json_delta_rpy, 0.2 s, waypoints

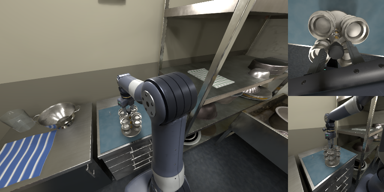R 473 45 205, -1 0 -100, 44 -90 0, 49. Base. Camera 21 121 671, 73 -30 -61, -38 -93 0

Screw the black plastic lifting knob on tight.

{"arm": {"position": {"x": 0.3, "y": -0.4, "z": 0.0}, "rotation": {"roll": 0.1, "pitch": 0.2, "yaw": -0.2}, "grip": 0.47}, "base": {"forward": 0.1, "left": 0.1, "turn_left": 0.0}}
